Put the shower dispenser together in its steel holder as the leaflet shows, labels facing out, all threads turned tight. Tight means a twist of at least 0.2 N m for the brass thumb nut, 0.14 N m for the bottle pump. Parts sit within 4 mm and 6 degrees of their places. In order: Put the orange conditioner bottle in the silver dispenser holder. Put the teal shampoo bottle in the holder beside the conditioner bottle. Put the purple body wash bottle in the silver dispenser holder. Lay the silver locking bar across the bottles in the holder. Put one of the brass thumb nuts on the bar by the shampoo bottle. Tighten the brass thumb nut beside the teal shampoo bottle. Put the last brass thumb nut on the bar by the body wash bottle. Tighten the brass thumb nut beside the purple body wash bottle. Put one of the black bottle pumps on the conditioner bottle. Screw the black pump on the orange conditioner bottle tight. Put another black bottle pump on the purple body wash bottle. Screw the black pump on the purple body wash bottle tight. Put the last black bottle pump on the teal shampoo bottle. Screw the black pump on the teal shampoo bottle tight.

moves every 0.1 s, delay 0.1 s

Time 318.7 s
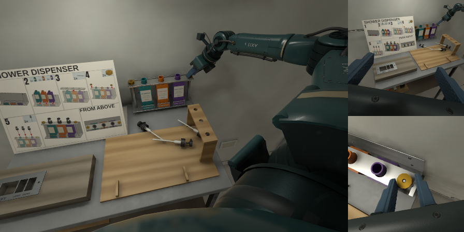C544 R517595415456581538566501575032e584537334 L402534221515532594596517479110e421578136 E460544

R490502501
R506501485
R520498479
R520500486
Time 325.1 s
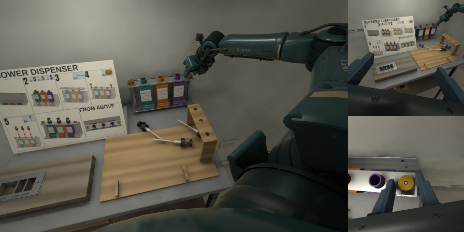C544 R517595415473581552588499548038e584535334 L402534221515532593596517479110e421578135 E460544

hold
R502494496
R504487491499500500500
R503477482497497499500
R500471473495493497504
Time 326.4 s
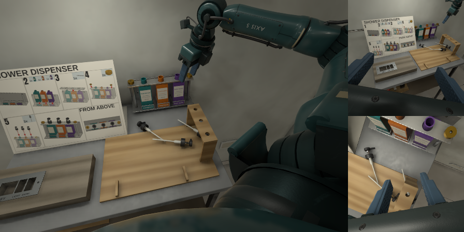C544 R511577376480596520565498576050e589533330 L402534221515532593596517479110e421578135 E460544

R491514457491486490500
R493523463492486489500e486493509
R495532471493486489500
R497538477495486489503
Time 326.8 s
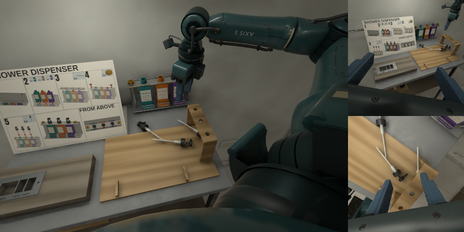C544 R507584358493600506547498588050e584531333 L402534221515532593596517479110e421578135 E460544

R498545481495486488500
R499547484495486488500
R499548486496487488500e469503515
R499546486496488489500e468504514
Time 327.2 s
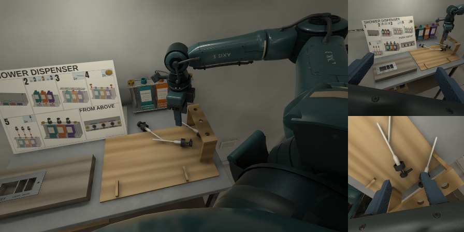C544 R507604350511599499527498596053e575532339 L402534221515532593596517479110e421578135 E460544

R500537488496489491500
R500526492497492494500
R500513496499496497500
R500504499
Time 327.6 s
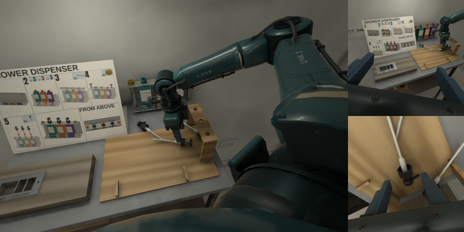C544 R506618346524597497513500599053e563534343 L402534221515532593596517479110e421577135 E460544

hold
hold
R501510500500500500497
R503520499500500499500
R504522499500500499497
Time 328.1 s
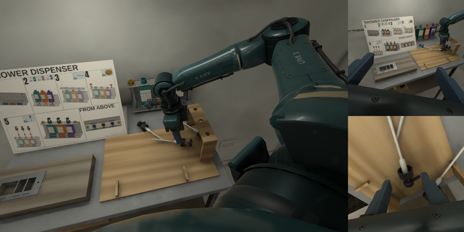C544 R506620346524597497512500599051e561535344 L402534221515532593596517479110e421578135 E460544

R504518500500500500496
R504515500
R503512499
R502507500
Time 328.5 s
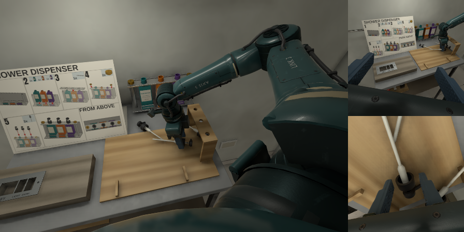C544 R508629345525597497512500599046e560538344 L402534221515532593596517479110e421577135 E460544

R500502500
hold
R500500500500500500460
R500500500500500500460
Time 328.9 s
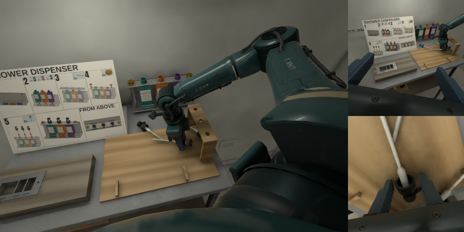C544 R509630345525597497512500599046e560539344 L402534221515532593596517479110e421577135 E460544

R500500500500500500460
R500500500500500500465
hold
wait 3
R496495499
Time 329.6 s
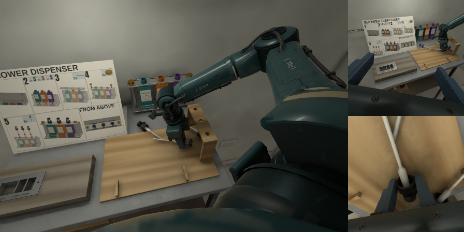C544 R509630345525597497512500599032e560539344 L402534221515532593596517479110e421577135 E460544

R490489496
R477487492500501500500
R465489488e468495506
R456494484500502499500e455496506
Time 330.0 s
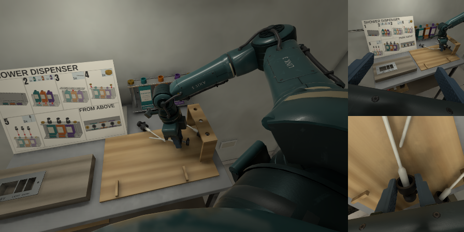C544 R504627344525597497513500599032e556538345 L402534221515532593596517479110e421577135 E460544

R450498482500503500500
R448499481500503500500
R449500481500503500500
R454503483
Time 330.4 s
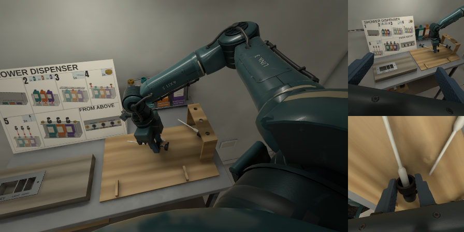C544 R483625336525597496516500599032e536537346 L402533221515532593596517479110e421577135 E460544

R462507487500502501500
R475510491
R487510496
R495507499
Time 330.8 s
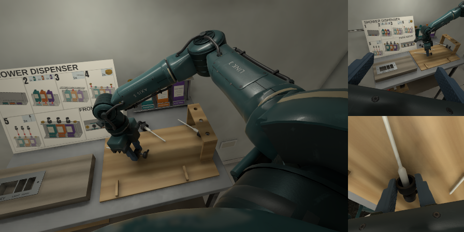C544 R467627330525597495519500598032e520541343 L402533221515532593596517479110e421577135 E460544

hold
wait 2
R500500500
hold
R500502500
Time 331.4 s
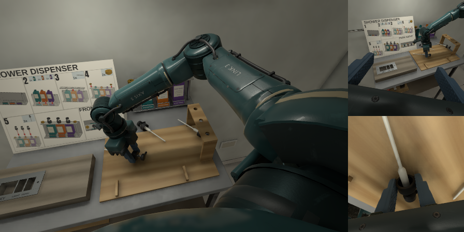C544 R465629329525597495519500598032e518542343 L402533221515532593596517479110e421577135 E460544

R500504500
R500504500
R500504500
R500500500
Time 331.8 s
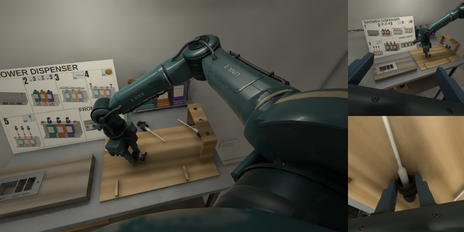C544 R465630329525597496519500598032e518543343 L402533221515532593596517479110e421577135 E460544

hold
hold
hold
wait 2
R500500500500500500516
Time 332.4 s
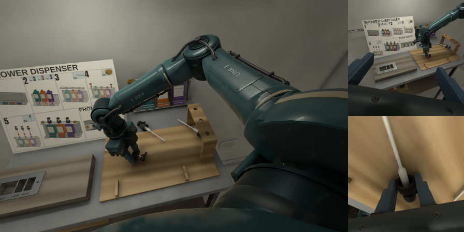C544 R465630329525597496519500598032e518543343 L402533221515532593596517479110e421577135 E460544

hold
hold
hold
R500500500500500502500
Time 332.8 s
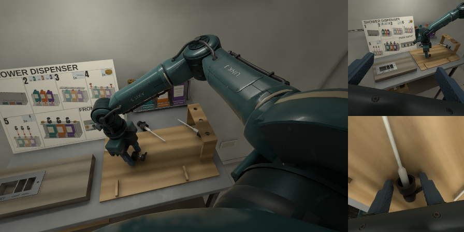C544 R465630329525597496519500598048e518543343 L402533221515532593596517479110e421577135 E460544

R501499500502500508500
R501498500503499515500
R501497500504500521500
R501497500505500525500
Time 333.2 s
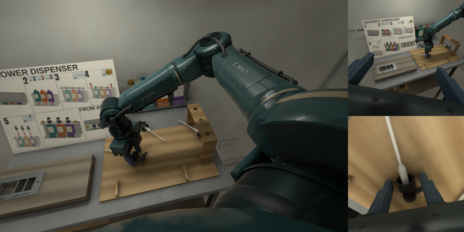C544 R465630329509600499518500598048e524542345 L402533221515532593596517479110e421577135 E460544

R501498500505500526500
R500499500505500526500
R500500500505501527500
R500500500505501527500
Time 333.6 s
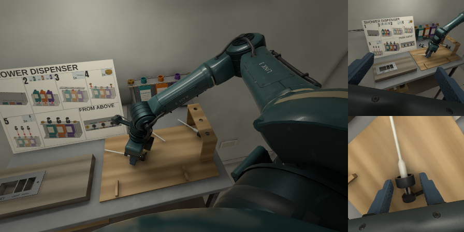C544 R465629329470595506519500598048e544543346 L402533221515532593596517479110e421577135 E460544

R499499501505500526500
R499498501505500525500
R499499500504500521500
R500499500504500515500e526524485
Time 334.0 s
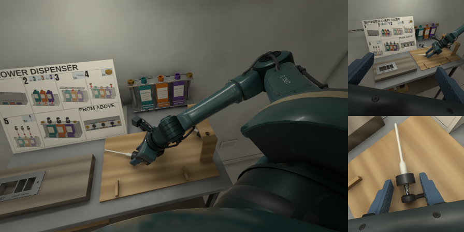C544 R466629329437577512519501598048e563551342 L402533221515532593596517479110e421577135 E460544

R500499501503500508500
hold
hold
hold
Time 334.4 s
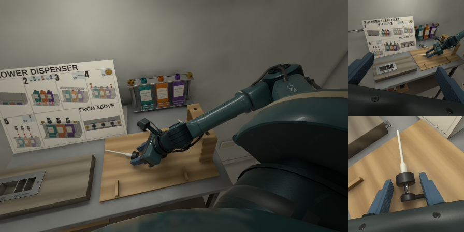C544 R465628329430570514519500598048e570558338 L402534221515532593596517479110e421577135 E460544

hold
R499502500500500501496e502509496
R499504500500501501460e506515493
R501503500500501501460
R501501500500500500465
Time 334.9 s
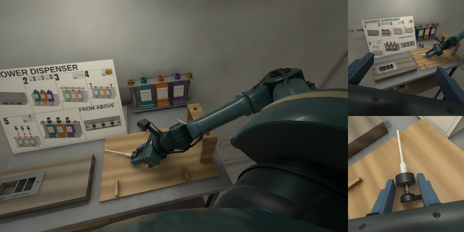C544 R465629329429569514519500598036e572561337 L402533221515532593596517479110e421577135 E460544

R500501500500500500500
hold
hold
R500492500
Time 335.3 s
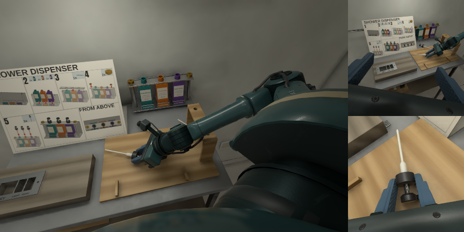C544 R465629329429569514519500598032e572562337 L402533221515532593596517479110e421577135 E460544

R500482501500499499500e505493500
R501469505501497494500
R503459509501494489500
R503453512500492485500
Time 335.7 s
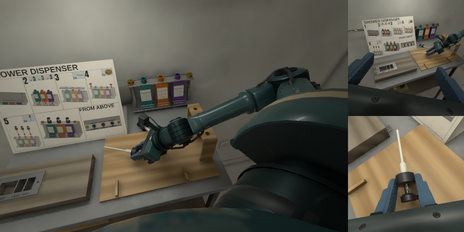C544 R466622330431571513518499598032e573558337 L402533221515532593596517479110e421577135 E460544

R504452513500490482500
R504451514500489481500
R504450514500489481500
R504450514501490480500
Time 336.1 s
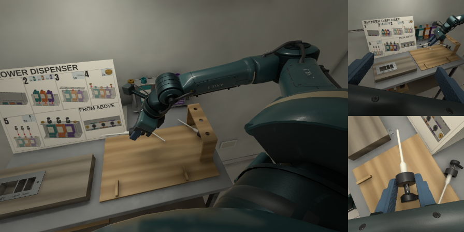C544 R467601336449586506504495600032e570544341 L402533221515532593596517479110e421577135 E460544

R504450515501490480500
R504450515501490481500e469471507
R505450516501490481500e468467504
R506454518501490481500e466469502
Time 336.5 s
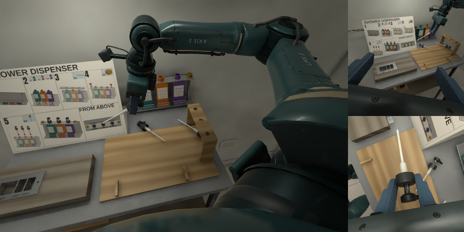C544 R469579342475597501488496599032e558533344 L402533221515532593596517479110e421577135 E460544

R506459522501490481500e466473500
R507469530503490481500e468477498
R509479536505490482500e471478496
R511487542507490482500e475475493
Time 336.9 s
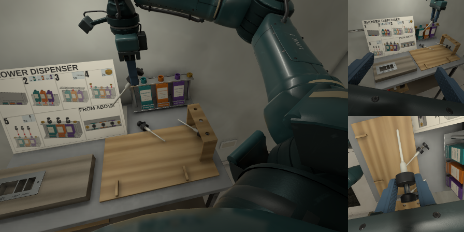C544 R472562352503600501472499596032e544521344 L402533221515532593596517479110e421577135 E460544

R512494547508490483500e476473491
R513499551508490483500e475477490
R513501553509490483500e474488493
R513501552509489483500e474499496
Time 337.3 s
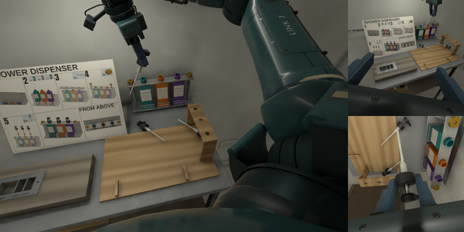C544 R477558371528595513457500591032e533511341 L402533221515532593596517479110e421577135 E460544

R513503552509489483500e475505497
R513505554511489484500
R513506553512489485500
R511505544510491488500
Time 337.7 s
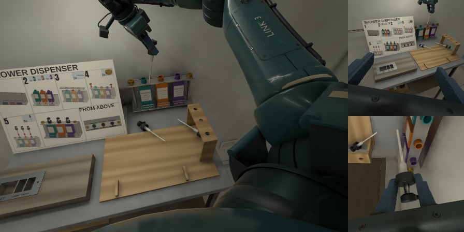C544 R482558394546583531444501583032e522512339 L402534221515532593596517479110e421577135 E460544

R508504532507494491500
R504502517505496495500
hold
hold
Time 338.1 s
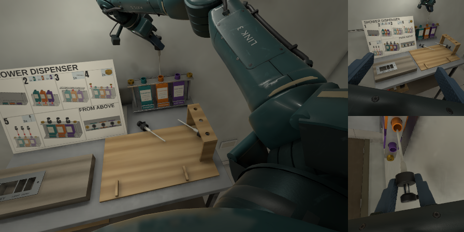C544 R486560407554572543436501577032e517516339 L402534221515532593596517479110e421577135 E460544

R501503501501501500500
R500506500502502500500
R500514500
R500521500
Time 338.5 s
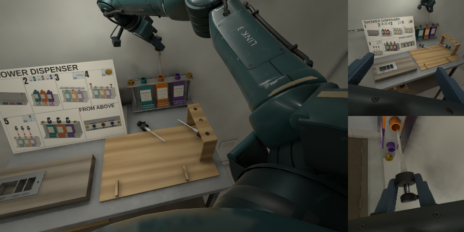C544 R486561407554571545437499578032e517517339 L402534221515532593596517479110e421577135 E460544

R500525500
R500525500
R500527500
R500529499
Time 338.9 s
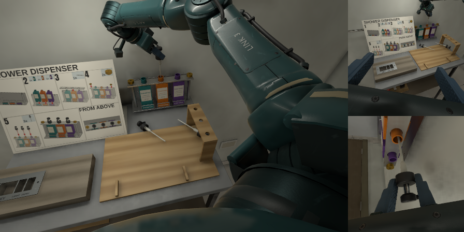C544 R486571407554571545437499578032e517521340 L402534221515532593596517479110e421577135 E460544

R500531499
R500529500
R500523500
R500517500
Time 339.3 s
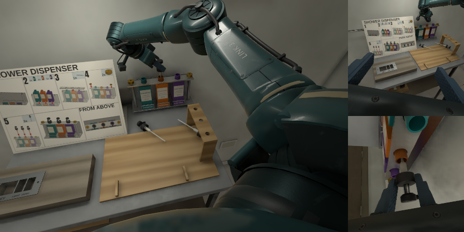C544 R486584407554571545437499578032e517527341 L402534221515532593596517479110e421577135 E460544

R500509500
hold
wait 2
R500500500
R499501500
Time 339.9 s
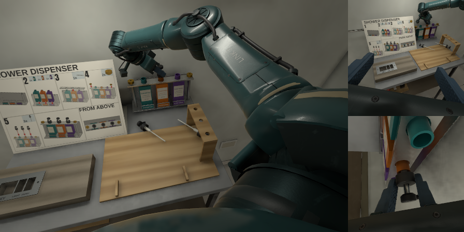C544 R486588407554571545437499578032e516529342 L402534221515532593596517479110e421577135 E460544

R499503500
R500505500
R501505500
R501505500
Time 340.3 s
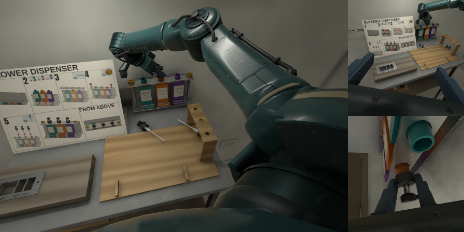C544 R486590407554571545437499578032e516530342 L402534221515532593596517479110e421577135 E460544

R500500500
hold
hold
hold
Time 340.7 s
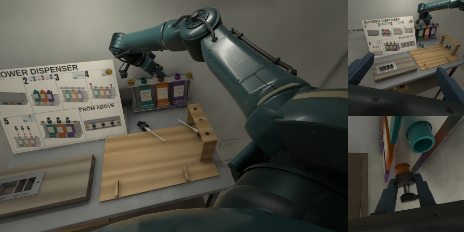C544 R486590407554571545437499578032e516530342 L402534221515532593596517479110e421577135 E460544

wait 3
R500499500
R500498499
R500498499
R500499499
R500502499
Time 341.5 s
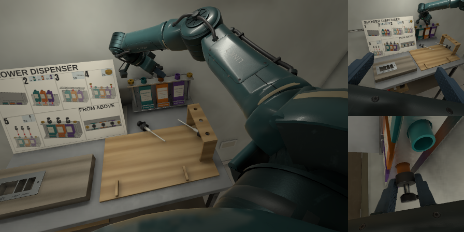C544 R486589407554571545437499578032e516530342 L402534221515532593596517479110e421577135 E460544

R500505500
R500506500
R500506500
R500506500
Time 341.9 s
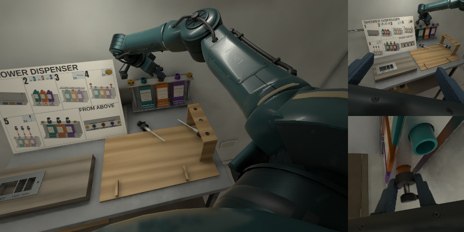C544 R486591407554571545437499578032e516530342 L402534221515532593596517479110e421577135 E460544

R500500500
hold
hold
hold
